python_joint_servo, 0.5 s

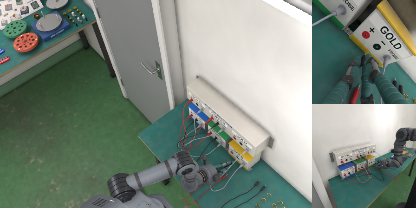R joints -12 119 83 102 8 -78 111, 118 -519 839, -3 -88 -48, -2 -48 88, 15. Torso joints 836. Base. Camera -430 100 2564, 53 -27 -80, -60 -79 -14
arm.servo_j([-0.215, 2.076, 1.444, 1.780, 0.134, -1.363, 1.939])
arm.gripper.move(0.015)
torso.move(0.836)
base.move(0.000, 0.000, 0.000)

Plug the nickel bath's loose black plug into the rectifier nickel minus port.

arm.servo_j([-0.388, 2.072, 1.115, 2.066, 0.261, -1.318, 1.936])
arm.gripper.move(0.000)
